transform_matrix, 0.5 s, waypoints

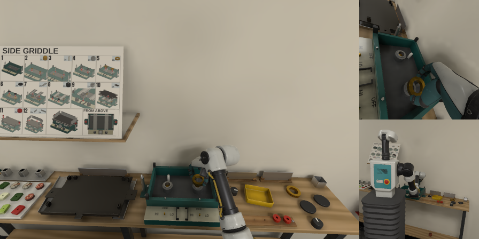R 556 -219 97, 0 0 -100, 86 51 0, 49, tips 15 13 124, 24 76 125, 7 78 125, -10 42 56, -22 42 51. Base. Head -13 28. Camera 89 -23 680, 85 -20 -49, -23 -97 0
matrix: -0.506 0.863 -0.002 0.556 0.863 0.506 -0.001 -0.219 0.000 -0.002 -1.000 0.097; gripper: 0.049; thumb: 0.015 0.013 0.124; index: 0.024 0.076 0.125; middle: 0.007 0.078 0.125; ring: -0.010 0.042 0.056; little: -0.022 0.042 0.051
base: 0.000 0.000 0.000
head: -0.228 0.491

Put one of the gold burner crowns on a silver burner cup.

matrix: -0.505 0.863 0.000 0.556 0.863 0.505 0.000 -0.216 0.000 0.000 -1.000 0.078; gripper: 0.035; thumb: 0.016 0.028 0.122; index: 0.023 0.069 0.124; middle: 0.006 0.069 0.123; ring: -0.010 0.043 0.056; little: -0.021 0.041 0.052
